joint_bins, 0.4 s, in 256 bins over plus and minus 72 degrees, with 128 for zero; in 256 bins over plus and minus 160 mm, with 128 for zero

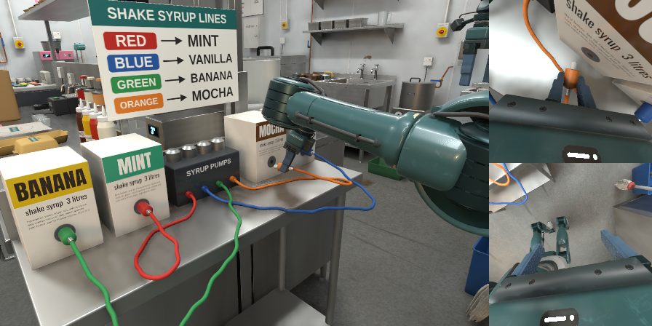R joints 143 63 -96 116 -48 115 -119, 288 -271 305, 0 0 -100, 0 -100 0, 110. L joints 99 15 -106 74 80 -82 96, 592 97 53, 31 22 -93, 58 -82 -1, 24. Torso joints 375. Base. Camera -103 660 390, 80 -49 -34, -52 -85 -2

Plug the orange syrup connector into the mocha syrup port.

128 128 128 128 128 128 128 255 129 138 128 138 127 142 96 1 127 128 128 128
